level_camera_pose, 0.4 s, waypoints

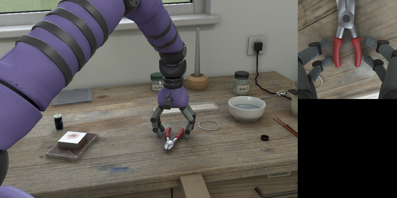R 57 456 850, 0 100 0, -97 0 25, 63, tips 18 -40 146, 18 39 146, -18 39 146, -18 -39 146. Camera 474, -2 38 93, 100 4 0
R514614462500600500403500525063t500500500i500500500m500500500r500500500

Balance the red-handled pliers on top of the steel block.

R514615462500600500403500525058t500505500i500496500m500496500r500504500
